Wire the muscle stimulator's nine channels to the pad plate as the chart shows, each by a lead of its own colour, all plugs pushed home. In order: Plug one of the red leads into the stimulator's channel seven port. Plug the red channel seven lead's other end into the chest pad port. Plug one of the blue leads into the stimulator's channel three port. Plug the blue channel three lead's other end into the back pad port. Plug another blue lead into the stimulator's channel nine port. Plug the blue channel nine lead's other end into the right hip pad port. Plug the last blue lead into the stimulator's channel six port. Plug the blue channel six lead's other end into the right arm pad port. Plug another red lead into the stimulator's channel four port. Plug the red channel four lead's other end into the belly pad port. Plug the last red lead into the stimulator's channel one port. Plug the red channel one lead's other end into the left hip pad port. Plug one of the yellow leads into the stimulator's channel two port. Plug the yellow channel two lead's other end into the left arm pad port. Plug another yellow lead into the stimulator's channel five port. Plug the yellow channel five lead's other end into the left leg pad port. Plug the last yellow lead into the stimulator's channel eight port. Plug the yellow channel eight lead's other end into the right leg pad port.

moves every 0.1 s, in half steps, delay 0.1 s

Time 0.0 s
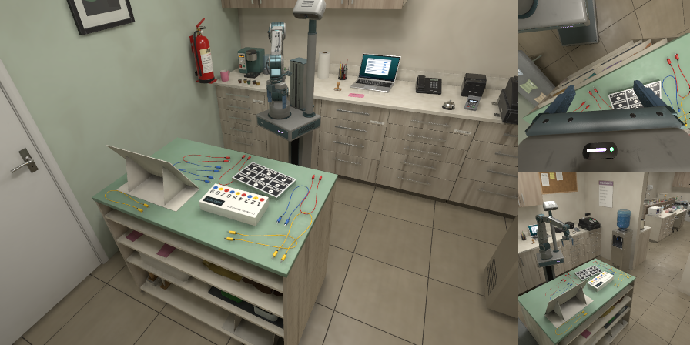C536 R514672647500600500562500422110e522594733

hold
B500500506
B500500520
B500500539
B500500557
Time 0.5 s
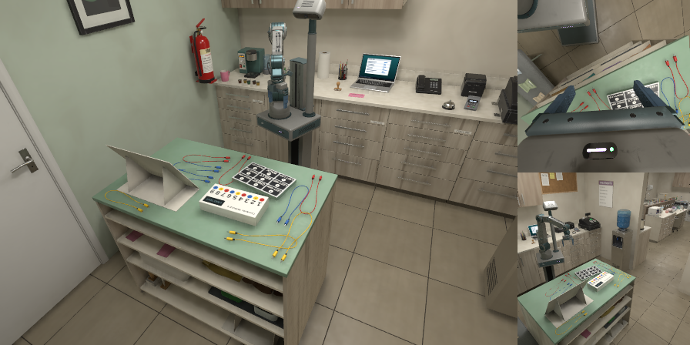C536 R518672646500600500566500425110e523594732

R504500501 B500500567
B500500568
B500500561
B500500547
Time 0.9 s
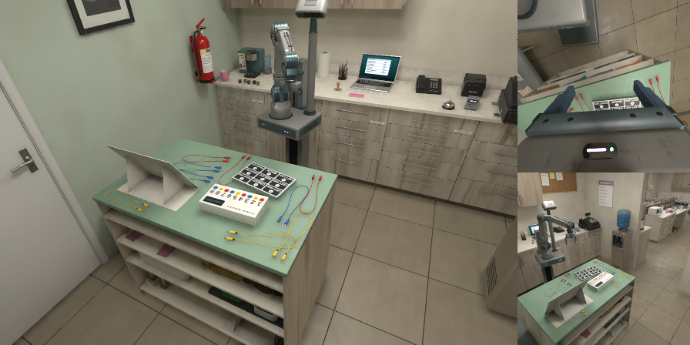C536 R538672645500600500578500438110e526594731

R498500499 B500500529
B503500511
R496500499 B512500504
B526500507
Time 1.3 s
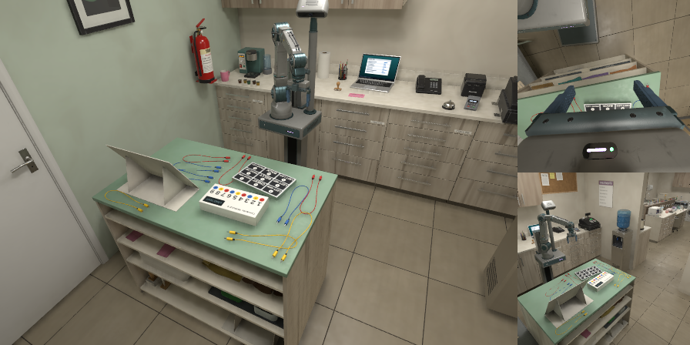C536 R543672645500600500582500442110e526594729

B542500514
B554501519
B562501523
R501500498 B565502524
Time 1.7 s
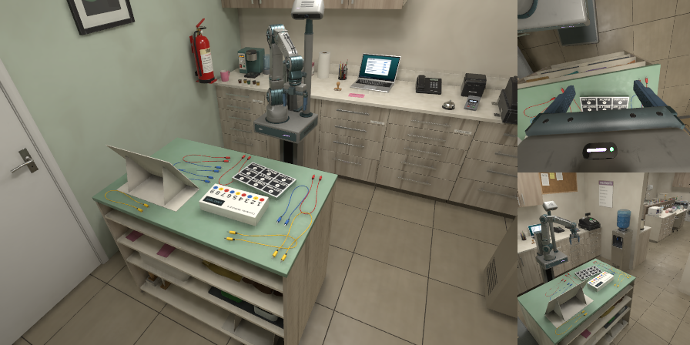C536 R536672629500600500584500446110e516594712

B564501523
B559501521
B550501517
B538501515
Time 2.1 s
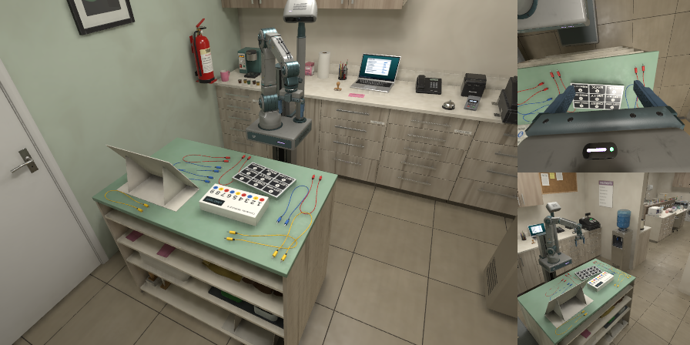C536 R530672609500600500587500451110e505594691

B523500508
R501498504
hold
hold
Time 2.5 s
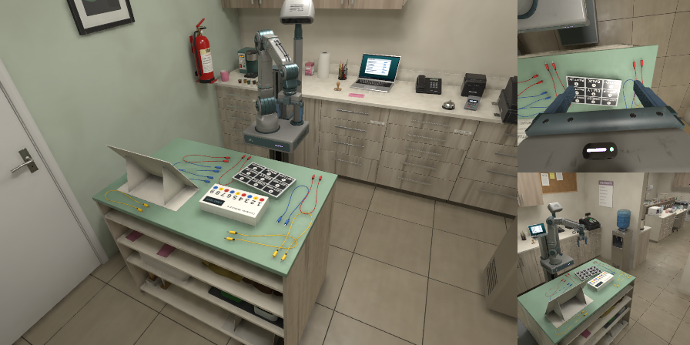C536 R529672604500600500588500453110e502594686

hold
hold
hold
hold
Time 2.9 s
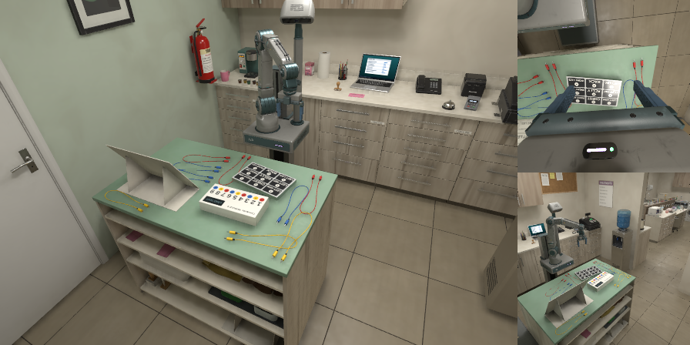C536 R529672604500600500588500452110e502594686

hold
R479520507507500498493
R456540515512500493481
R432564520519498491500
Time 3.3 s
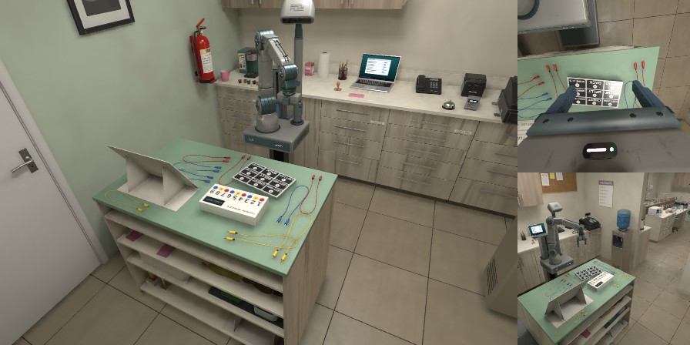C536 R525676606502600504588500452091e502594686

R418576525524498488488
R409586528529498487500
R406590530529500487488
R406590530529498487500
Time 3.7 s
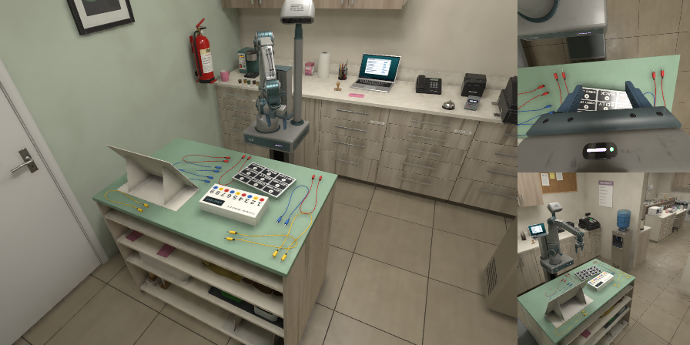C536 R508692612511597522589501454067e501595677

R406588530529498487486
R407588528529498485500
R407588528531500486486
R411590529531498486500
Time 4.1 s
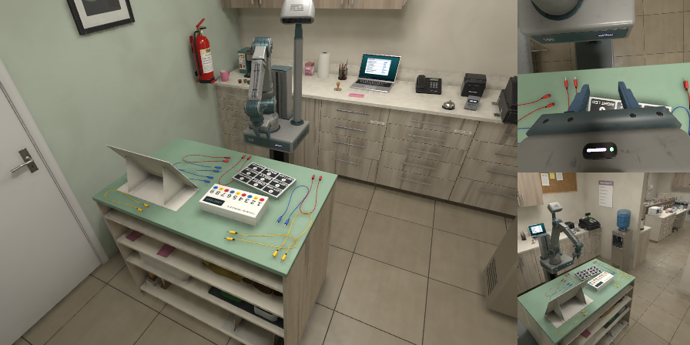C536 R489710618521589541589500454039e496600658

R416594526531498486491
R420598525529498487500
R423600522524500490492
R434592521519498491500
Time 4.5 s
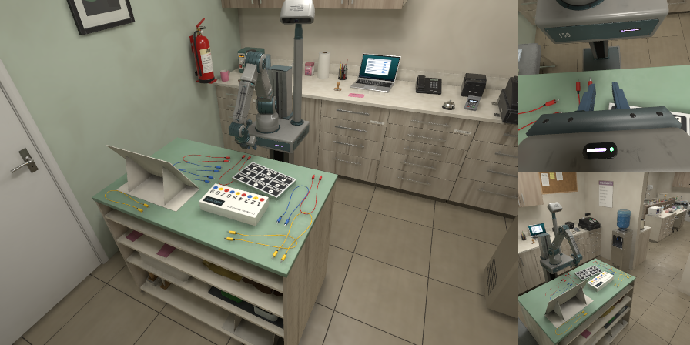C536 R473729623528577558590500455022e485614635

R448578516517500492500
R470548510510500494500
hold
hold
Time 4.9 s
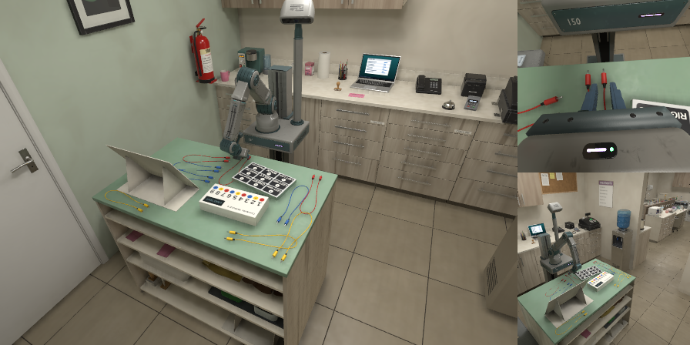C536 R466740626532570564590500455022e478625625

hold
hold
R508510517
R518518532
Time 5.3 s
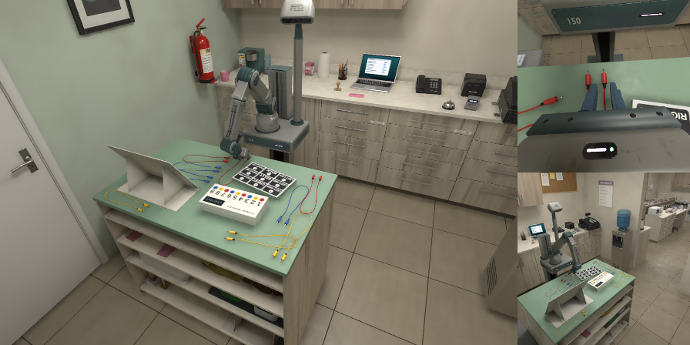C536 R467741627532571563590500456022e478624626

R521524537
R517524530
R509528519
R504528509
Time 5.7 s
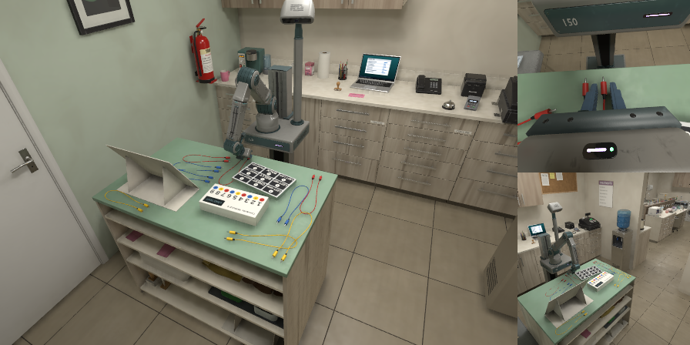C536 R470746633532571563590500456022e478625625

R501518502
hold
R500502500500500500478
hold
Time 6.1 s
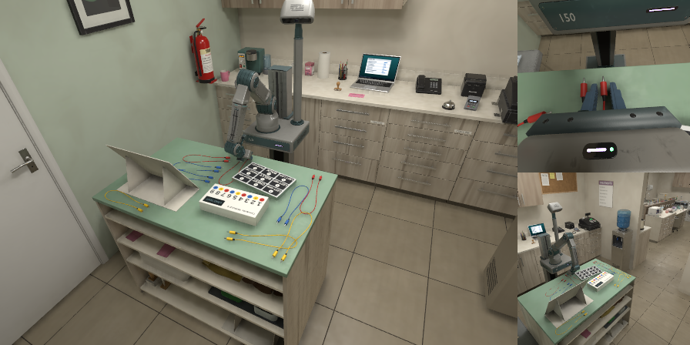C536 R470748633531570564590500456012e478627623

hold
hold
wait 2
R496470484
R493440467498502501500
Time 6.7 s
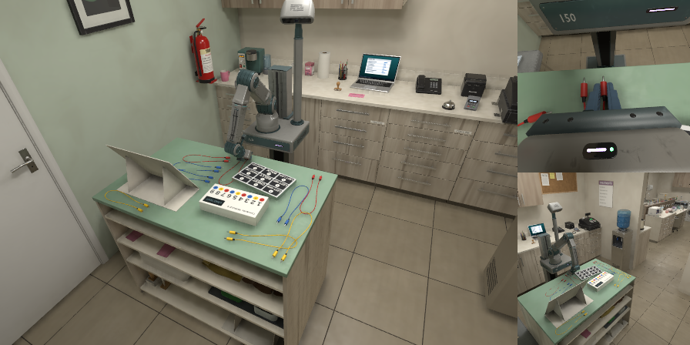C536 R470746632532570564590500456011e478626624

R488428447489502509500
R485440436480504519500
R480454417471504529500e543456539
R475462404463506535500e544460537
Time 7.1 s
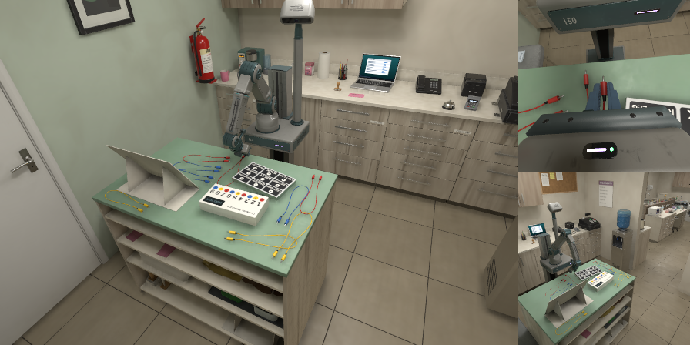C536 R467734620524581554588505453011e484617632

R472466392459508536500e541466532
R470464386456508538500e536472529
R469466381456508538500
R471464382455508535500
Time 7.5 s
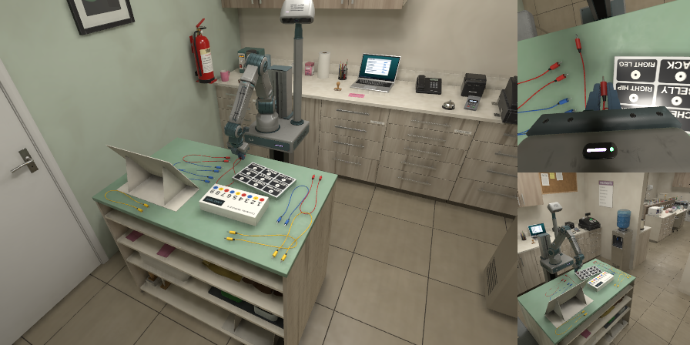C536 R460727597503596528583513446011e492611638

R471464382453510535500
R468464383453510535500
R469464381453508533500
R469464379452508532500
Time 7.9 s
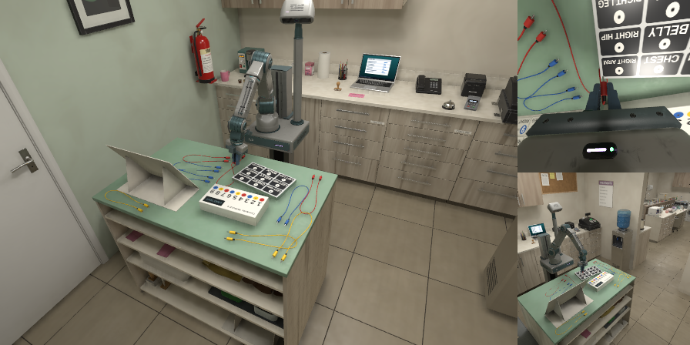C536 R454720574481598499576514436011e497610638

R469458379449508533500
R471456382449508533500
R472468386450506532500
R474490399453506528500
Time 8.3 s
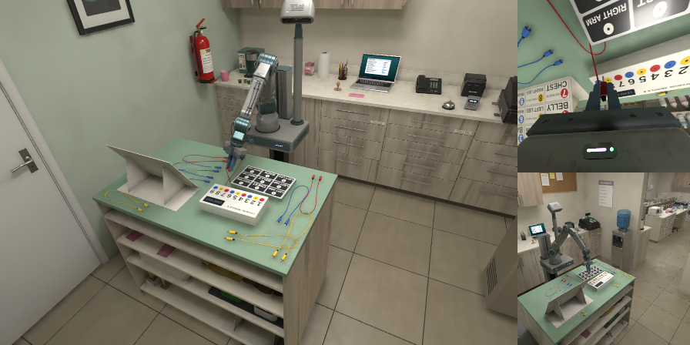C536 R447714551460586470569507428011e506614633

R483520429460504524500
R491544458468502518500
R495558482480502511500
R495556495
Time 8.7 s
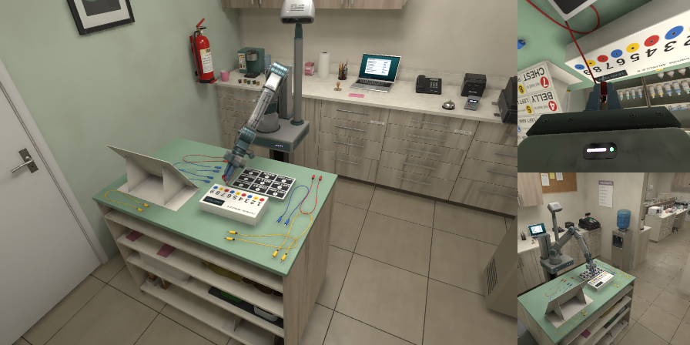C536 R445721541449572454567500426011e518625624

R498536499
R499518502
hold
hold
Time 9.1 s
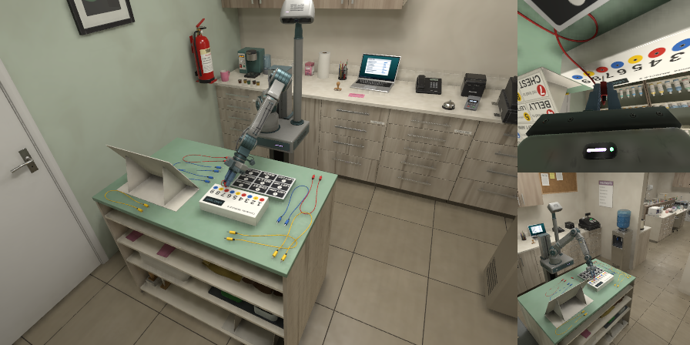C536 R445726540448571453567500425011e519628621

hold
R501510504
R501518504499500502500
R501520504
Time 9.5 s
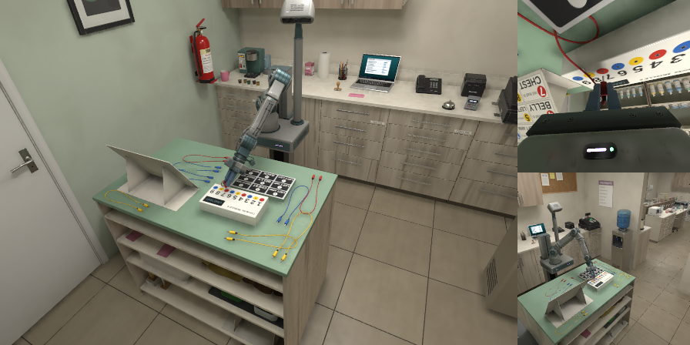C536 R445727541448571453567500425011e520629620

R502514501
R499514502
R499518502
R499524502
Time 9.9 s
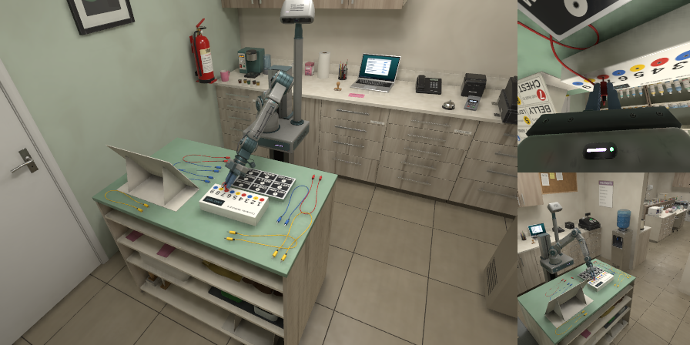C536 R445730541447570452567500426011e521631619

R499526502
R499526502
R499528502
R499516502
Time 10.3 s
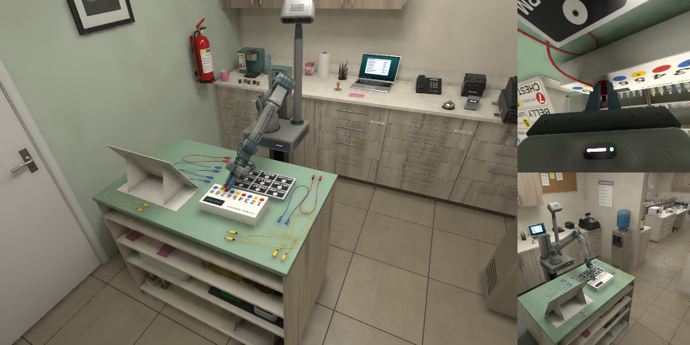C536 R445732541447570452567500426011e522634617

R499510502
R499504502
R499500502
R499498502
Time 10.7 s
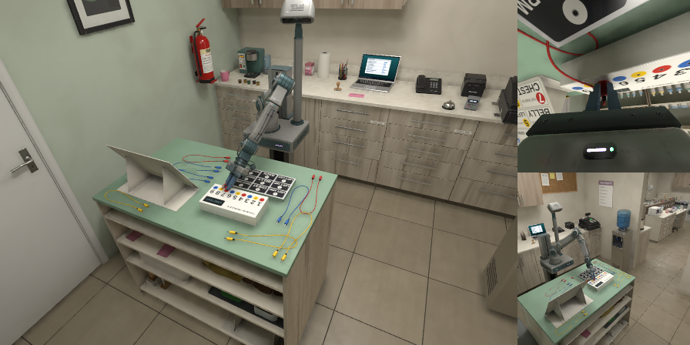C536 R445732541447570453567500426011e522633618

hold
hold
R499498504500500500510
hold
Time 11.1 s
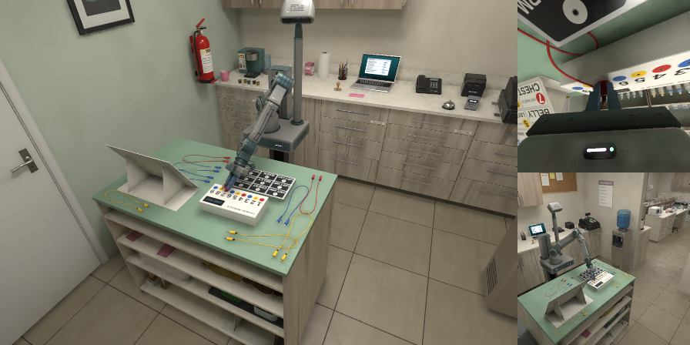C536 R445732541447571453567500426013e521633618

hold
hold
R507488504
R520462518
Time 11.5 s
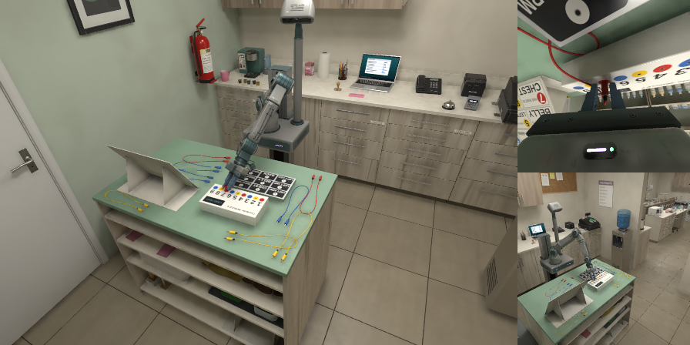C536 R445731541447571453567500425021e521632619

R533434532505498495500
R541416540512496487500
R540412542521492477500
R538410544531490469500
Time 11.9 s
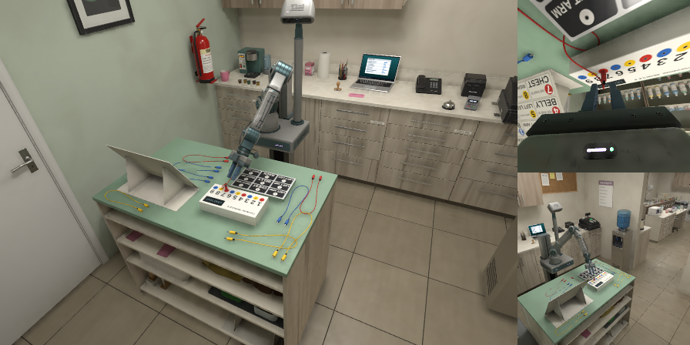C536 R453717548455578457569500427021e516616632

R530422548539486465500
R523444558542486462500
R512480570542484462503
R501510577544484462500
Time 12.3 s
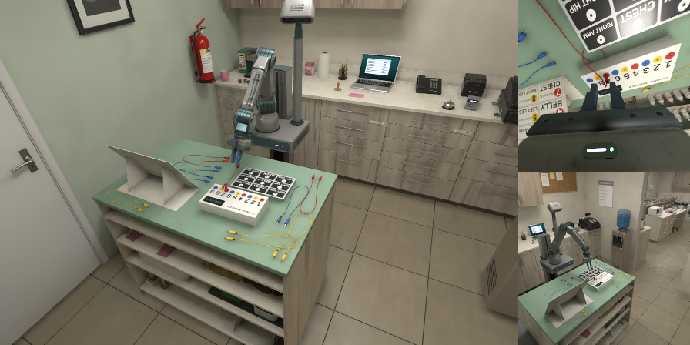C536 R458705560479595477575501434025e498606645

R493534585545484465500
R487548590545486465500e456522473
R485552591547486467500
R484552587547486467500
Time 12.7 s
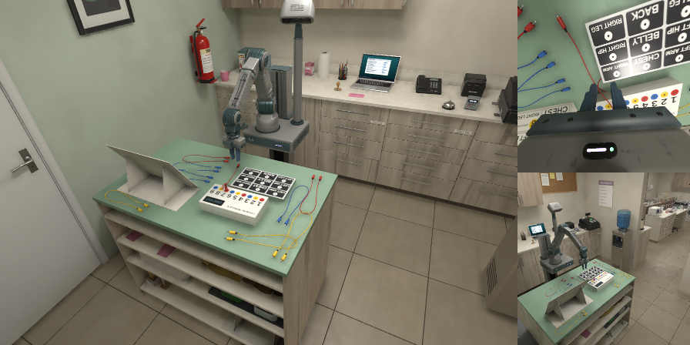C536 R456713577503600506582501443024e489609641

R486552579548486470500
R485554575548486470500
R485564575549486472500
R486578581549486474500
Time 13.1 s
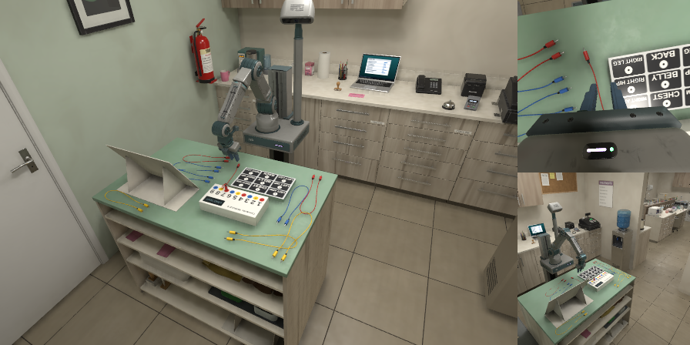C536 R454724592521590538587500451024e480619630

R486584579546486478500
R487578567541488480500
R492556543531490486500
R496528522
